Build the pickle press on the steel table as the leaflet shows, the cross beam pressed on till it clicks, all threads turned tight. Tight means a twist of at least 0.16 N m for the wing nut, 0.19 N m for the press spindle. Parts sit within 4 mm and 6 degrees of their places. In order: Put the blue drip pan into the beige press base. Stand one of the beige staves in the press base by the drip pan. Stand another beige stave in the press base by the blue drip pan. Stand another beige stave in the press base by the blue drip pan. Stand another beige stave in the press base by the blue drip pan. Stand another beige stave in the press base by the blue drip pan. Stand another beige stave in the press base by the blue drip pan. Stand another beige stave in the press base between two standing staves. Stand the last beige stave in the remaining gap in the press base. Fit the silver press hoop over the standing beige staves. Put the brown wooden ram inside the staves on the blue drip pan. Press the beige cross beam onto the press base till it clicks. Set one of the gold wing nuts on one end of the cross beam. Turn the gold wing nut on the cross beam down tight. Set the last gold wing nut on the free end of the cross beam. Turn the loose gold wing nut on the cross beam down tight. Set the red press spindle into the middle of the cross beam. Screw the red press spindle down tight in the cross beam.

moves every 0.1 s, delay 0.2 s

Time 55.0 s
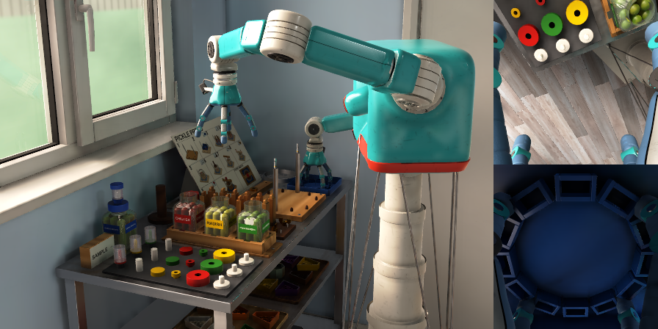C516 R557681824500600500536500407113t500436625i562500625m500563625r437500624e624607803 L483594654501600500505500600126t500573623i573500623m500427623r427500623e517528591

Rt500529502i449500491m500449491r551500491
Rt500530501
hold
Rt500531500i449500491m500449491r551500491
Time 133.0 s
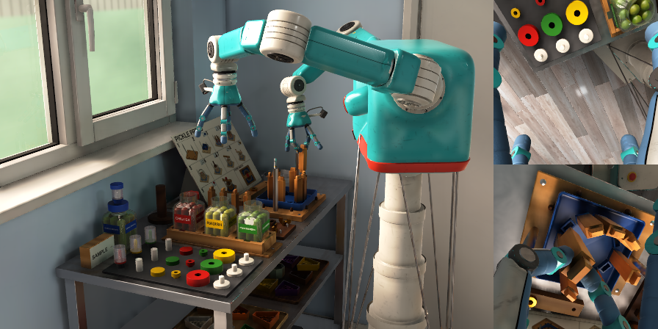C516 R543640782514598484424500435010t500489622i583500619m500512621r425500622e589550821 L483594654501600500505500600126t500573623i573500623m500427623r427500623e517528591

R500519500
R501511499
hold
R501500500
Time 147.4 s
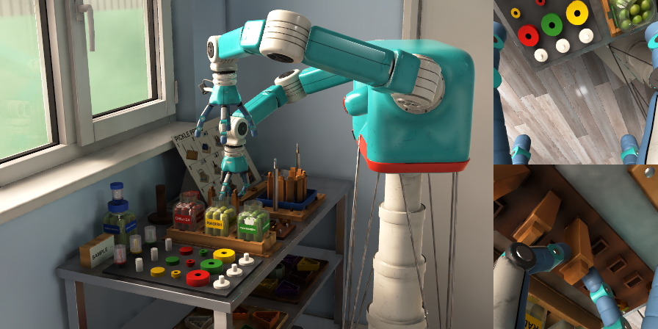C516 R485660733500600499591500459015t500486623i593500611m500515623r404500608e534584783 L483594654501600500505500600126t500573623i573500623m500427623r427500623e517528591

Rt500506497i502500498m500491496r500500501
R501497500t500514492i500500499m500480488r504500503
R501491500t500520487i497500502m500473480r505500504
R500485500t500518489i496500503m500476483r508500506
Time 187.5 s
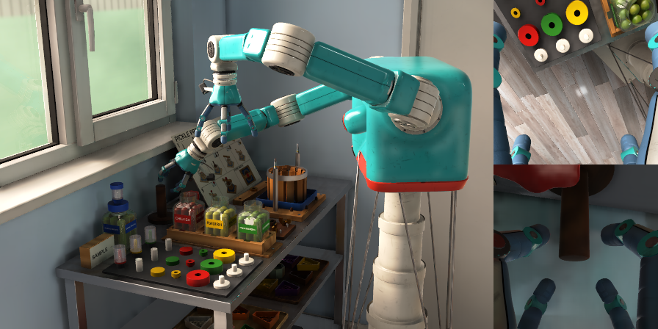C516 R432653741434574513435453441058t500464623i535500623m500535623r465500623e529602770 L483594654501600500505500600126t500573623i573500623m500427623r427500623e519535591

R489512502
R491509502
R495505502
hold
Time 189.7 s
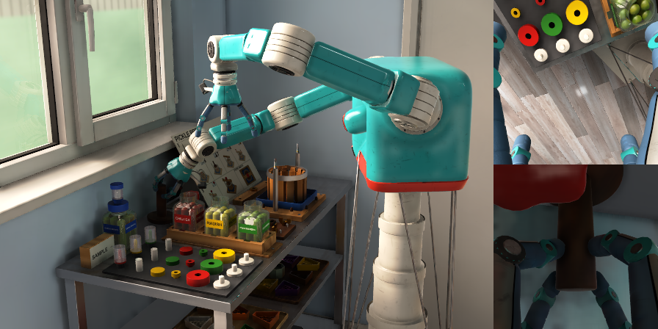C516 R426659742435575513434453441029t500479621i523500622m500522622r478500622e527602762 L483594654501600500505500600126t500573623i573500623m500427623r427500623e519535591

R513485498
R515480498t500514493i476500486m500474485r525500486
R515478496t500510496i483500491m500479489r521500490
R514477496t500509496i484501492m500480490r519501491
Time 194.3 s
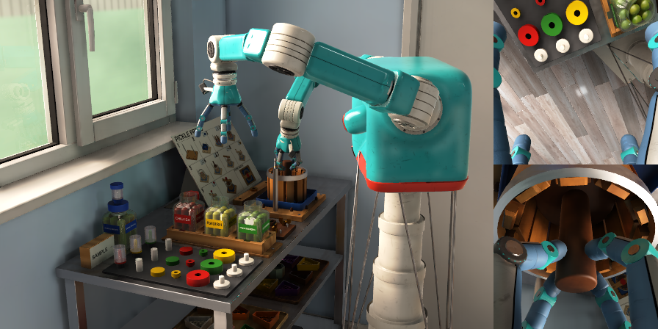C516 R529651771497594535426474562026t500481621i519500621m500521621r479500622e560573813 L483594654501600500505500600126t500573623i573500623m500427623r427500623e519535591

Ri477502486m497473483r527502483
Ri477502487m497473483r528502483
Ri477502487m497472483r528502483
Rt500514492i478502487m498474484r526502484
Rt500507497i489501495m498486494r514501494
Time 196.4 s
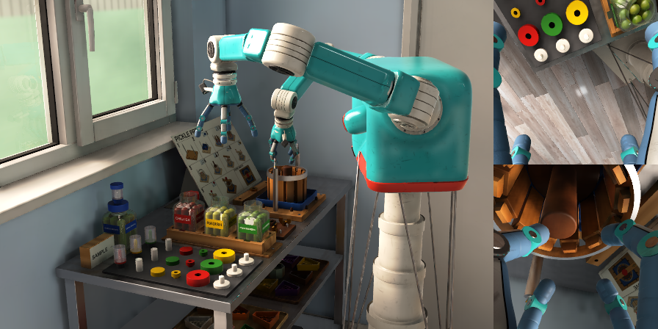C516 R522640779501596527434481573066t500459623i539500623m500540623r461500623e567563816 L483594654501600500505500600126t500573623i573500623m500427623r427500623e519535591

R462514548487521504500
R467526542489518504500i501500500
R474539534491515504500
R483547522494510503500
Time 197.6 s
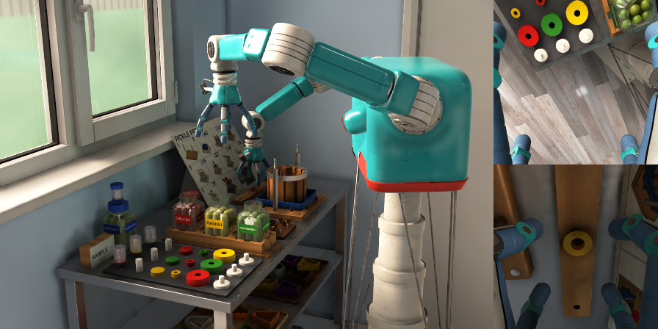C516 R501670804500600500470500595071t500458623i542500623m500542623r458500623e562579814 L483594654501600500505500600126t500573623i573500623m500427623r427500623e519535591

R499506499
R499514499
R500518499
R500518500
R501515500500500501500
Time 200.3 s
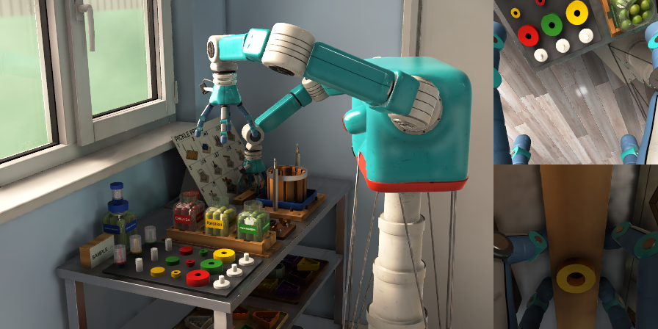C516 R500682804500600500470500595049t500469622i532500622m500532622r468500622e560586812 L483594654501600500505500600126t500573623i573500623m500427623r427500623e519535591

R501483499
R502470498
R505460495
R510452489
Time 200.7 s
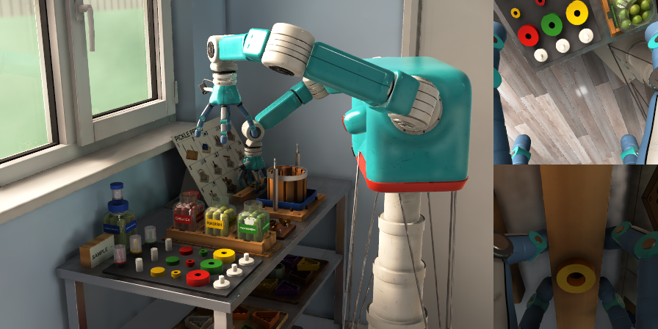C516 R500675804499600500470500595049t500469622i532500622m500532622r468500622e561582813 L483594654501600500505500600126t500573623i573500623m500427623r427500623e519535591

R515448482e515466509
R520448478500499500500
R523452474500498500500
R525456471
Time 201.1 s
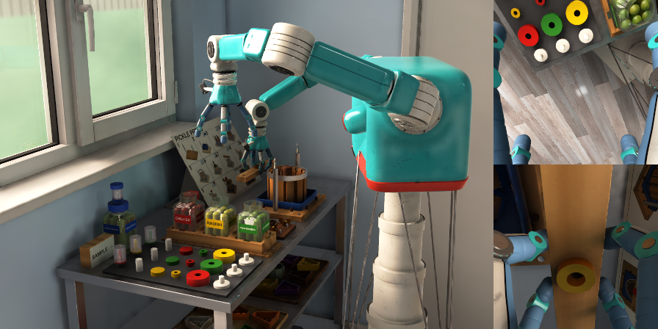C516 R506654797499600500469499595049t500469622i532500622m500532622r468500622e569568817 L483594654501600500505500600126t500573623i573500623m500427623r427500623e519535591

R527457469499499499500
R529459468499498499500
R530463467
R528471468500498500500
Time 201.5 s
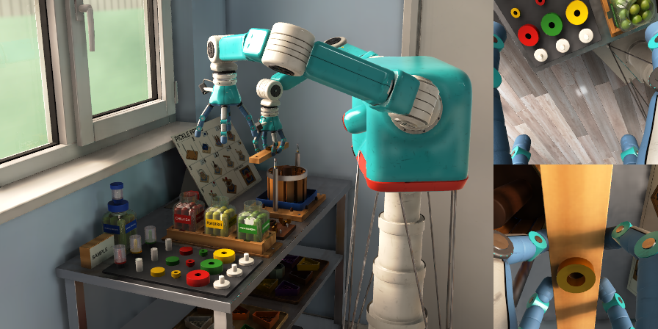C516 R518636784500600500467500594049t500469622i532500622m500532622r468500622e577558819 L483594654501600500505500600126t500573623i573500623m500427623r427500623e519535591

R524480472
R517494481
R509504490499499500500
R504505496
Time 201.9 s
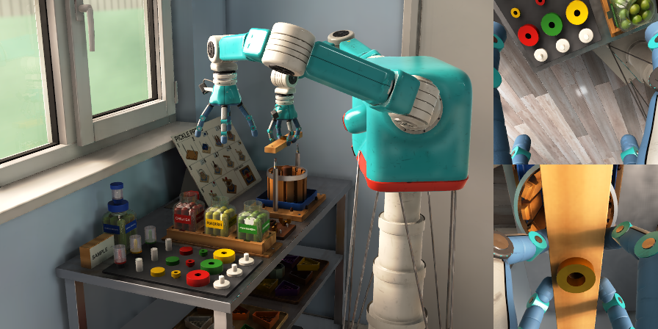C516 R528628772500600501465499594049t500469622i532500622m500532622r468500622e580554819 L483594654501600500505500600126t500573623i573500623m500427623r427500623e519535591

hold
R501499499
hold
R500500500
R500503500
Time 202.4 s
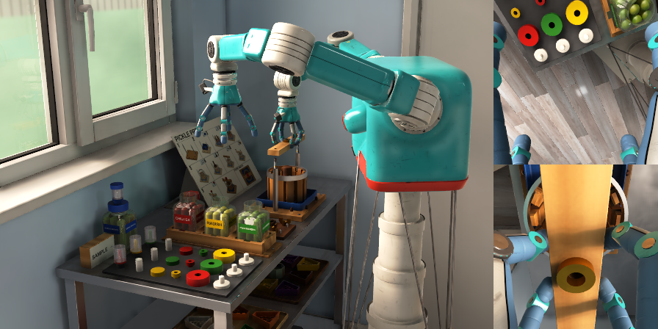C516 R529629771500600500464500593049t500469622i532500622m500532622r468500622e580555819 L483594654501600500505500600126t500573623i573500623m500427623r427500623e519535591

R500507499501500499500
R500507499
R500505500
R501504500
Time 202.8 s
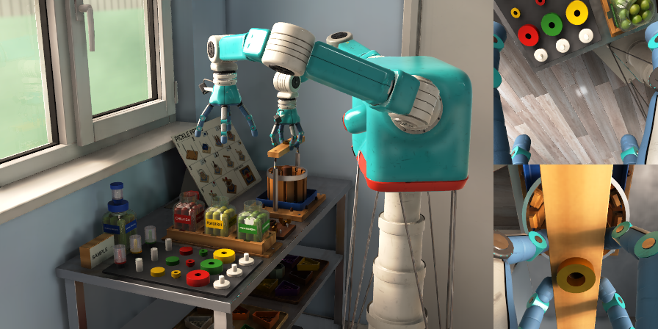C516 R529632771501600501464500593049t500469622i532500622m500532622r468500622e578557819 L483594654501600500505500600126t500573623i573500623m500427623r427500623e519535591

R502504500
R501502500
hold
hold
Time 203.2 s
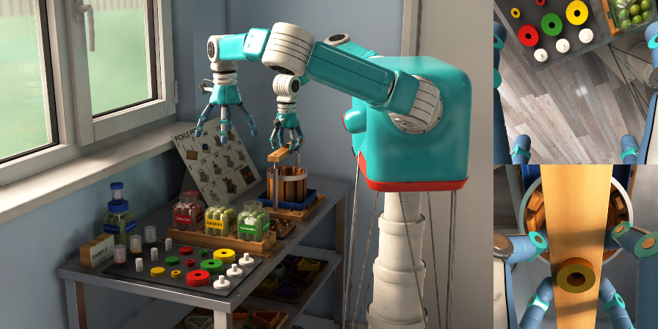C516 R529634771501600501464500593049t500469622i532500622m500532622r468500622e578558819 L483594654501600500505500600126t500573623i573500623m500427623r427500623e519535591

hold
R501507500
R501514500
R501514500
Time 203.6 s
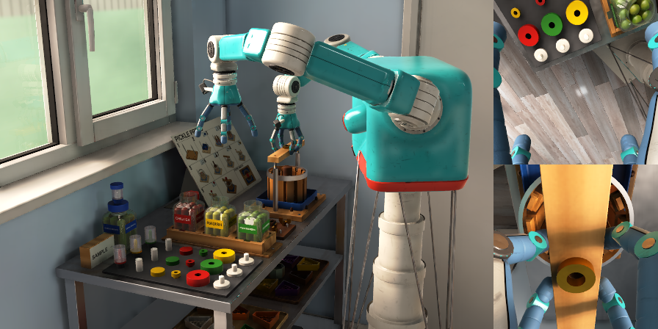C516 R529636771500600501464499593049t500469622i532500622m500532622r468500622e577558819 L483594654501600500505500600126t500573623i573500623m500427623r427500623e519535591

R501511500
R501508500
R501508500
R501511500
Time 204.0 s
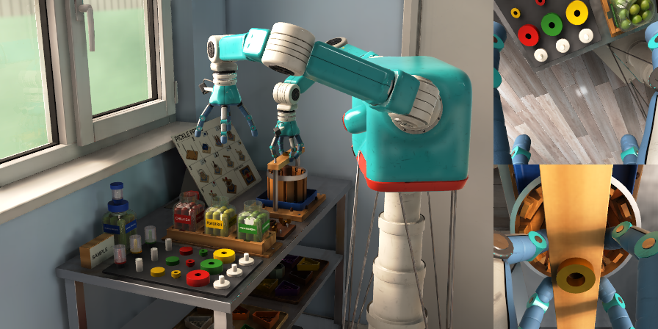C516 R529641771500600501464499593049t500469622i532500622m500532622r468500622e576561819 L483594654500600500505500600126t500573623i573500623m500427623r427500623e519535591

R501514500
Rt500534480i454500467r546500467
Ri453500466m500453466r547500466
R501514500t500535479i453500465m500452465r548500465
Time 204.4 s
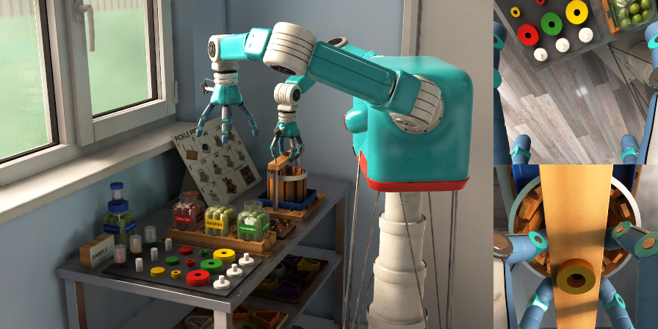C516 R529641771499600501464498593049t500469622i532500622m500532622r468500622e576561819 L484594654500600501505499600126t500573623i573500623m500427623r427500623e519535591

hold
R501513500m500452464r548500464
R501509500
R501504500
R501499500
R501496499
R501495499
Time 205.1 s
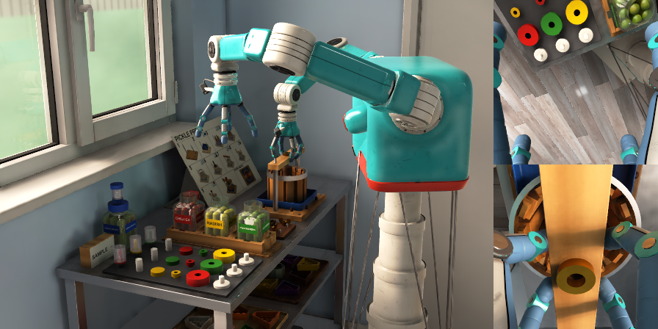C516 R529641771500600501464499593049t500469622i532500622m500532622r468500622e576561819 L483594654501600500505500600126t500573623i573500623m500427623r427500623e519535591

hold
hold
Rt500520492i471500487m500471487r529500487
Rt500499500i499500500m500499500r501500500
Rt500499500i501500500m500501500r499500500
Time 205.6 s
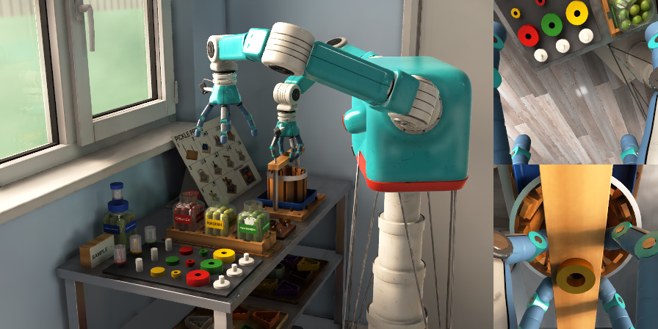C516 R529641771500600501464499593049t500469622i532500622m500532622r468500622e576561819 L483594654501600500505500600126t500573623i573500623m500427623r427500623e519535591

Rt500498500i502500500m500502500r498500500
Rt500498500i502500500m500502500r497500500
Rt500493500i507500500m500507500r492500500
Rt500491501i508500500m500509500r491500500
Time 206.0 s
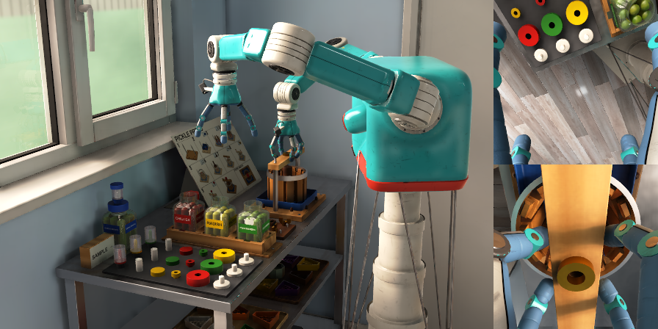C516 R529640771500600501464499593056t500465622i535500623m500536623r465500623e576561819 L483594654501600500505500600126t500573623i573500623m500427623r427500623e519535591

Rt500493501i507500500m500507500r494500500
Rt500497500i503500500m500503500
hold
R501495500
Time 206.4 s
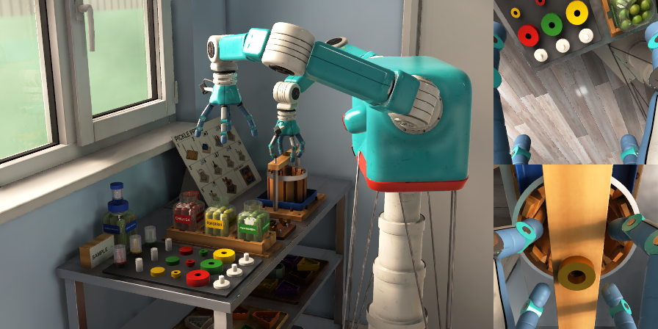C516 R529640771501600501464500593072t500457623i543500623m500543623r457500623e576560819 L483594654501600500505500600126t500573623i573500623m500427623r427500623e519535591

R501488500
R500478495t500508500i492500500m500492500r508500500e500488498
R499468485t500512500i488500500m500488500r512500500
R497471470t500511500i488500500m500488500r512500500
R496485454500501500500t500511500i489500500m500488500r511500500
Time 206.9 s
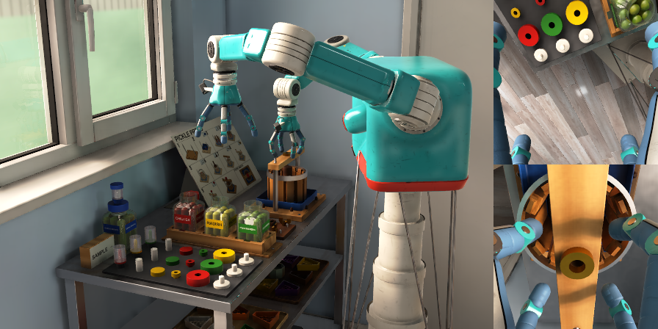C516 R529633769500600501464499593064t500461623i539500623m500539623r461500623e576556818 L483594654501600500505500600126t500573623i573500623m500427623r427500623e519535591

R495497444t500510497i485500495m500484495r516500495
R495505441t500501500i498500500m500498500r502500500
R496511442499500500500t500506498i491500497m500490497r510500497
R497517444t500518492i475500488m500475487r525500487e449523463
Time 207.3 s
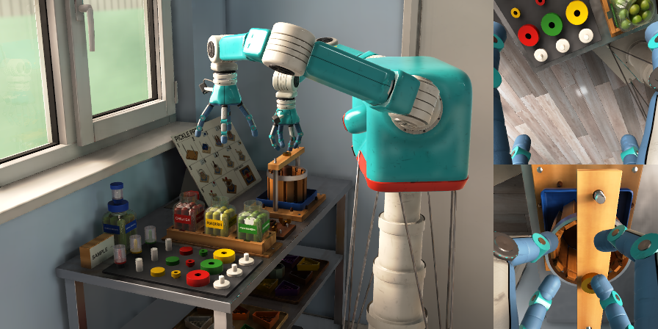C516 R527628749500600501465499594034t500475621i524500621m500523621r477500621e555563811 L483594654501600500505500600126t500573623i573500623m500427623r427500623e519535591

R497525450t500501500i498500500m500497500r503500500
R497536458500501501500t500493504i510500505m500511505r489500505
R499546470
R501552484
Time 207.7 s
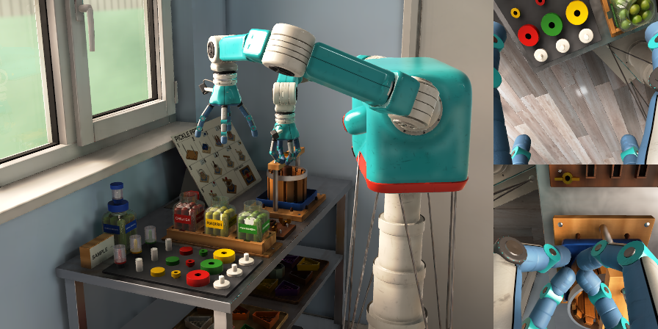C516 R525638726501600501465500594017t500482619i513500618m500512618r488500618e536576794 L483594654501600500505500600126t500573623i573500623m500427623r427500623e519535591

R501552494
R501547499
R501536500
R502523500e503512497
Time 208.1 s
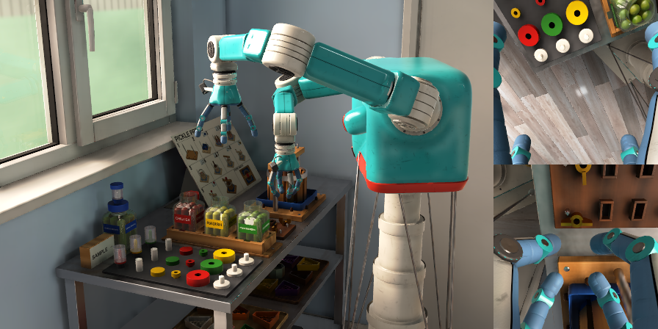C516 R524660719501600501466500594037t500475623i525500623m500525623r475500623e535591789 L483594654501600500505500600126t500573623i573500623m500427623r427500623e519535591

R501512500
hold
R501500500
hold
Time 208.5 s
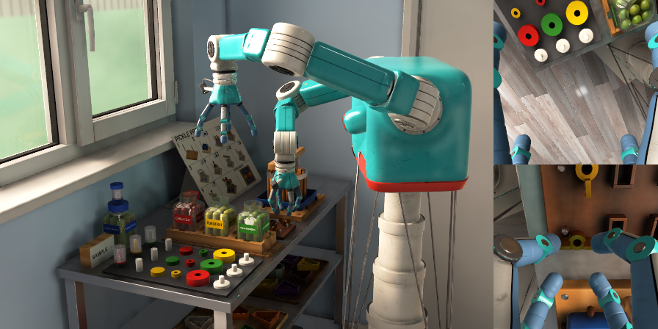C516 R524670719500600500466500594037t500475623i525500623m500526623r474500623e536595788 L483594654501600500505500600126t500573623i573500623m500427623r427500623e519535591

hold
R501505501t500505500i495500500m500495500r505500500
R501511501499499500500
R501513501t500505500i495500500m500494500r506500500
R500511500t500505500i494500500m500494500r506500500
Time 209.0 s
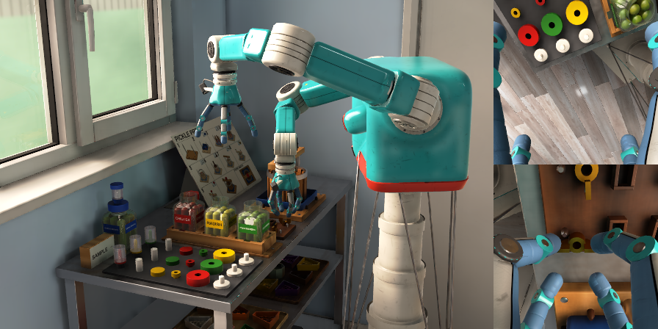C516 R525672720500600500466500594033t500477623i524500623m500524623r476500623e536596788 L483594654501600500505500600126t500573623i573500623m500427623r427500623e519535591

R501506500t500503499i496500498m500496498r504500498
Rt500506497i490500496m500491496r509500496
Rt500501499i497500499m500497499r503500499
Rt500503499i495500498m500494498r505500498
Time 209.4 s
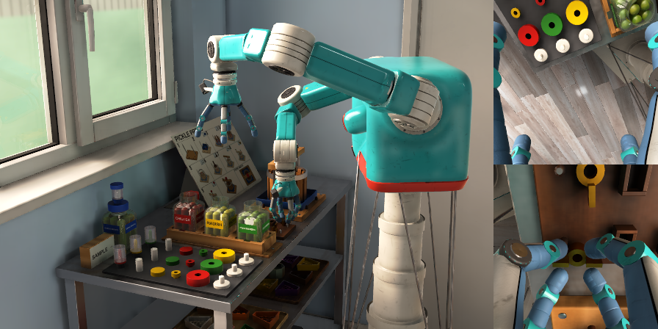C516 R525676720500600499465501594021t500483623i517500622m500517622r483500622e537598787 L483594654501600500505500600126t500573623i573500623m500427623r427500623e519535591

Rt500501502i500500502m500499502r500500502
Ri499500502r501500502
Rt500502501i499500502m500499502r501500502
Rt500504501i496500501m500496501r504500501
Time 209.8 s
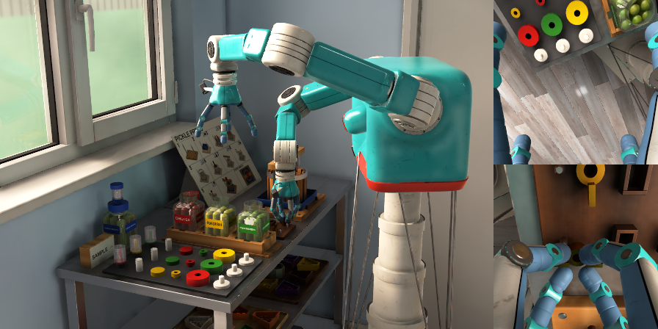C516 R525676720500600499465501594014t500485622i513500622m500513622r487500622e537598787 L483594654501600500505500600126t500573623i573500623m500427623r427500623e519535591

Rt500505500i496500500r505500500
Rt500502499i497500499m500497499r503500499
Rt500504497i492500496m500492496r507500496
Rt500506496i490500494m500490494r510500494
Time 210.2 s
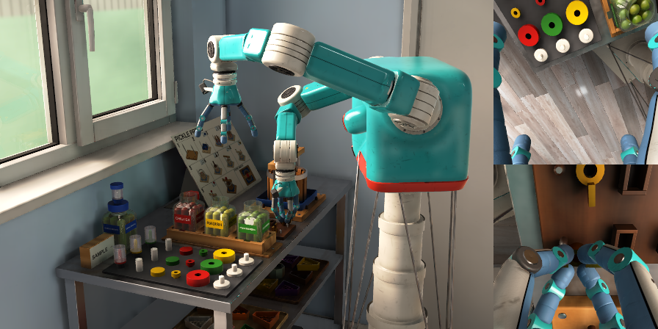C516 R525676720500600499465501594008t500489624i511500624m500511624r489500624e537598787 L483594654501600500505500600126t500573623i573500623m500427623r427500623e519535591

Rr508500495
hold
Ri489500494m500496498
Rt500504498m500499500
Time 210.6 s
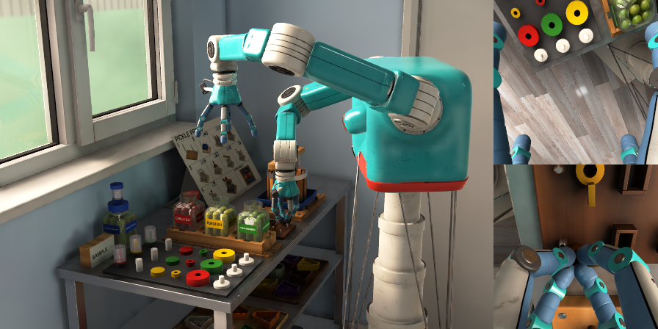C516 R525676720500600499465501594001t500490622i511500623m500505620r490500622e537598787 L483594654501600500505500600126t500573623i573500623m500427623r427500623e519535591

Rt500503499i497500499m500498499r507500497
Rt500502500m500499500r505500498
R500499500t500502499
R500500500
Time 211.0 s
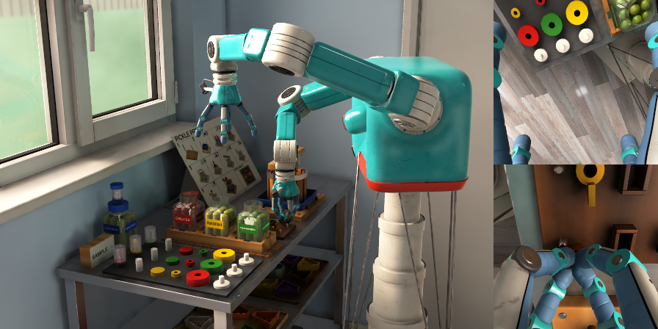C516 R525676720500600499465501594001t500491622i508500622m500505620r490500622e537598787 L483594654501600500505500600126t500573623i573500623m500427623r427500623e519535591

hold
Ri495500497m500498499r507500497
Rt500503498i494500496m500497498r508500496
Rt500504498i493500496m500496498
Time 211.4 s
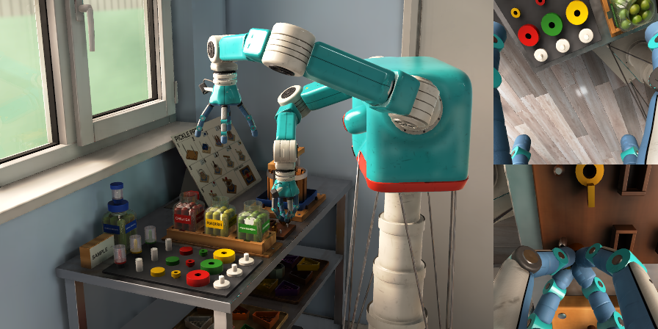C516 R524676720500600499465501594001t500490622i508500622m500505620r490500622e537598787 L483594654501600500505500600126t500573623i573500623m500427623r427500623e519535591

Re504507501
Rr508500495e513521503
Re521532503
R501500499e524536501
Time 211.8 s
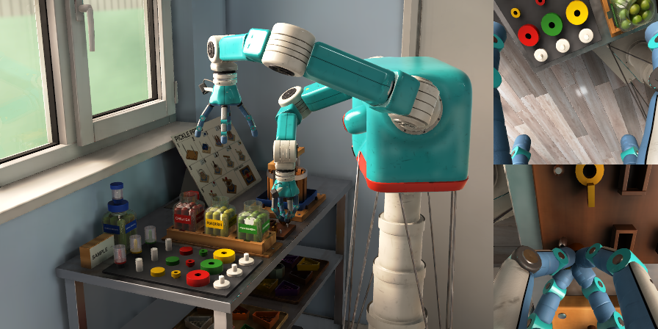C516 R524676720500600500465501594000t500491622i508500622m500504620r491500622e540602788 L483594654501600500505500600126t500573623i573500623m500427623r427500623e519535591

Re526536498
Re527535495
Re527535492
Re527534489
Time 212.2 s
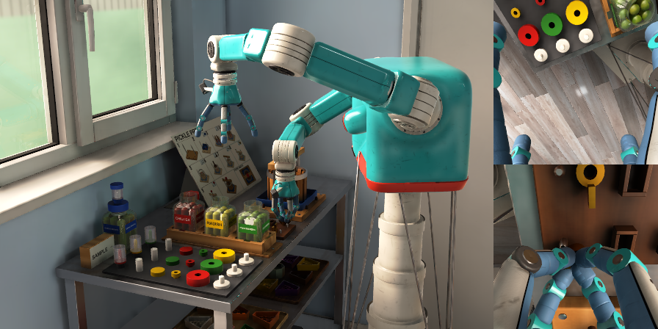C516 R524676720500600499465501594000t500491622i508500622m500504620r491500622e550617787 L483594654501600500505500600126t500573623i573500623m500427623r427500623e519535591

Re527532486
Re528531482
Re527529479
Re520521483
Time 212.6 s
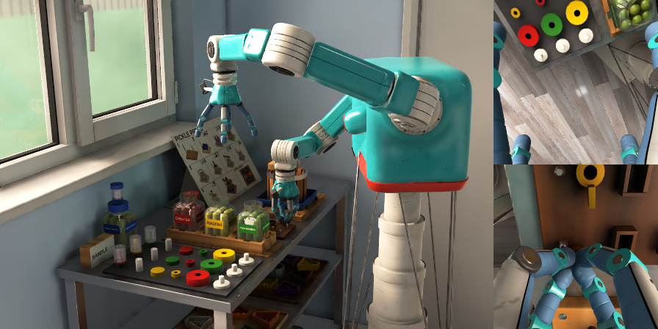C516 R524676720500600499465501594000t500491622i508500622m500504620r491500622e562631782 L483594654501600500505500600126t500573623i573500623m500427623r427500623e519535591

R501500500
hold
R501499500
hold
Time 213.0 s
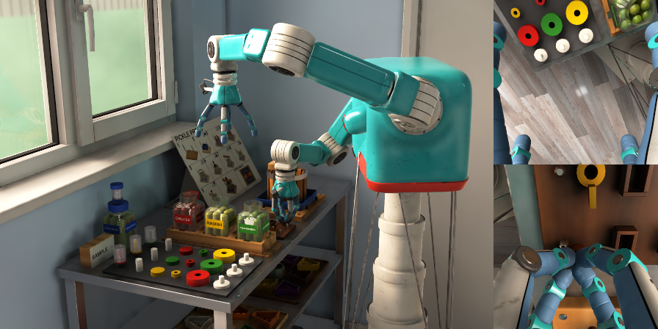C516 R524676720500600499465501594000t500491622i508500622m500504620r491500622e567636777 L483594654501600500505500600126t500573623i573500623m500427623r427500623e519535591

R501498500t500502499i494500497m500498499r507500497
R501491500i496500498m500499500r505500498e494495503
R500482500e486488508
R500470501r506500497e477479513
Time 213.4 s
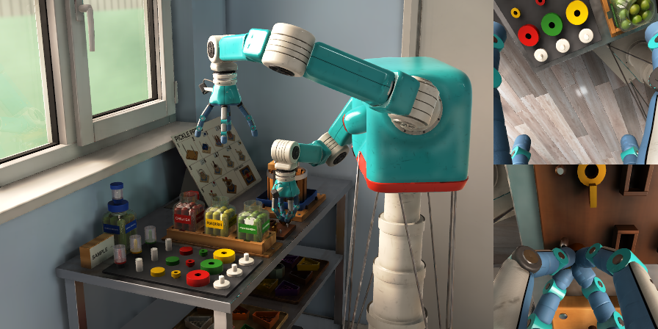C516 R524675720500600499465501594001t500491622i508500622m500505620r491500622e566635778 L483594654501600500505500600126t500573623i573500623m500427623r427500623e519535591

R500459502t500501499m500499499e470469517
R501450507500499500500e466457523
R502444513500497500500e466445529
R505445523500494499500t500503499i494500497m500497499r507500497e476435536
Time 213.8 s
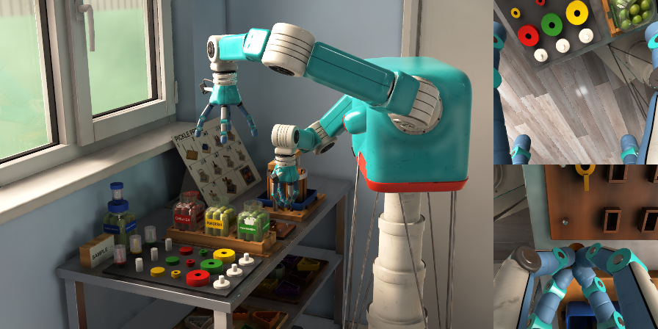C516 R524658721499600500464500593001t500490622i508500622m500505620r491500622e554622786 L483594654501600500505500600126t500573623i573500623m500427623r427500623e519535591

R507449533500492499500t500504498i493500496m500496498r508500496e491429542
R510458543500490500500e514438545
R511467550500488500500t500504498i492500496r509500495
R512476555500486499500t500503499i494500497m500497498r508500496
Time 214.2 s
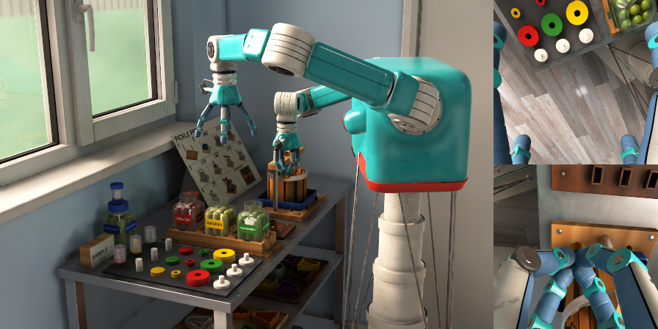C516 R527637735499600500453500589001t500490622i508500622m500505620r491500622e551594803 L483594654501600500505500600126t500573623i573500623m500427623r427500623e519535591

R512483558500485499500t500502499i495500498m500499499r506500497
R512487559500485500500e562456529
R513489561500485500500t500502499
R513490561501485500500
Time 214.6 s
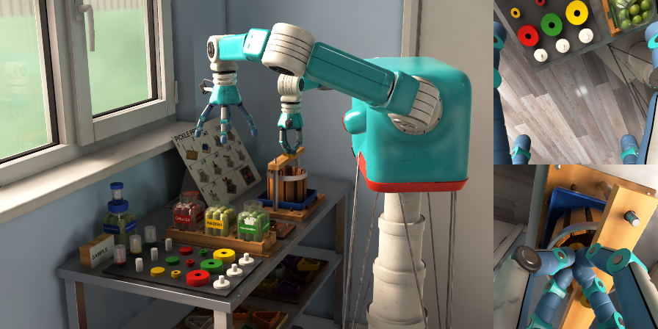C516 R532629760500600499436500577001t500490622i508500622m500505620r491500622e575575819 L483594654501600500505500600126t500573623i573500623m500427623r427500623e519535591

R512490560501485500500
R511492554501486500500
R510495548501488500500
R508499534500491500500
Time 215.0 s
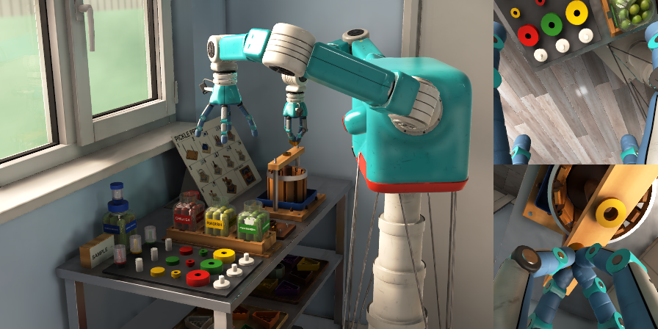C516 R537626785500600500421500561001t500490622i508500622m500505620r491500622e596546818 L483594654501600500505500600126t500573623i573500623m500427623r427500623e519535591

R505501521500494500500
R503501510
R501500503
hold
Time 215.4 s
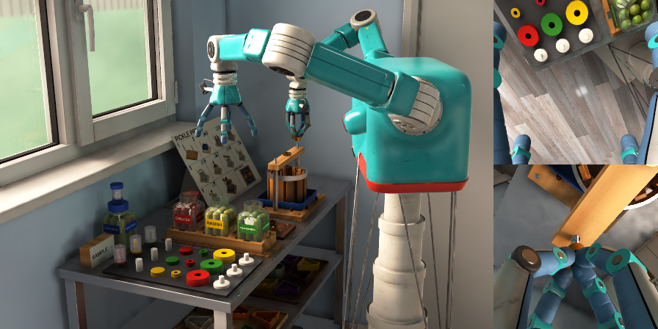C516 R540627795500600500416500554001t500490622i508500622m500505620r491500622e600537814 L483594654501600500505500600126t500573623i573500623m500427623r427500623e519535591

hold
R501502498
R502505496
R501505498
R501503501
